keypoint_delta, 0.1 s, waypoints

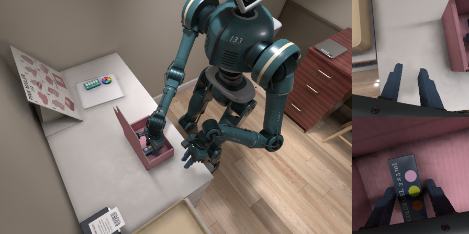R -72 954 484, -15 98 -8, -55 -2 83, 50. L 87 856 372, -39 88 -27, -25 18 95, 26. Base. Camera 977, 4 81 58, 100 -5 0

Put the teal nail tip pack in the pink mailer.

R501417504501500500501501500 L499500500501499500502500500 B500500500
